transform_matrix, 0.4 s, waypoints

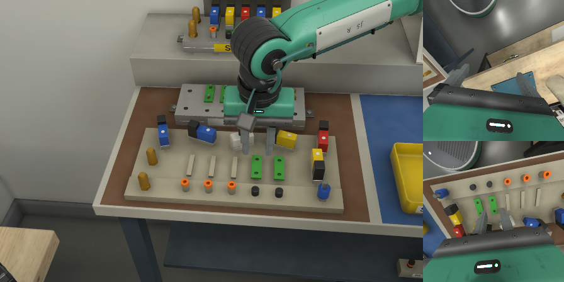R 544 -185 60, 0 0 -100, 81 58 0, 30. L 497 316 220, 0 0 -100, 0 100 0, 110. Base. Camera 226 255 636, 49 -50 -72, -75 -66 -5
right matrix: -0.579 0.815 -0.004 0.544 0.815 0.579 0.002 -0.185 0.005 -0.002 -1.000 0.060; gripper: 0.030
left matrix: -1.000 0.000 -0.002 0.497 0.000 1.000 -0.001 0.316 0.002 -0.001 -1.000 0.220; gripper: 0.110
base: 0.000 0.000 0.000

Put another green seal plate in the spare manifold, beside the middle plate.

right matrix: -0.572 0.820 0.001 0.545 0.820 0.572 0.002 -0.186 0.001 0.003 -1.000 0.014
left matrix: -1.000 0.000 -0.001 0.497 0.000 1.000 -0.001 0.316 0.001 -0.001 -1.000 0.220
